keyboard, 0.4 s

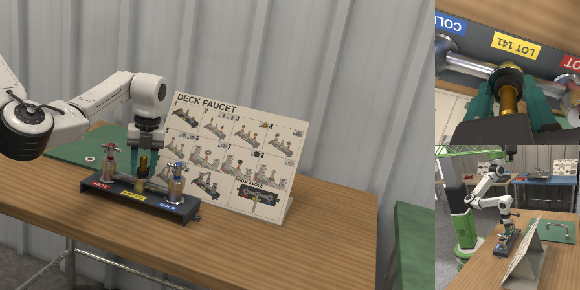R -132 507 1079, 0 100 0, -99 0 -14, 40. Base. Camera 606, 5 35 93, 99 -14 0

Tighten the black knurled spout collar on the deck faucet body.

> q37
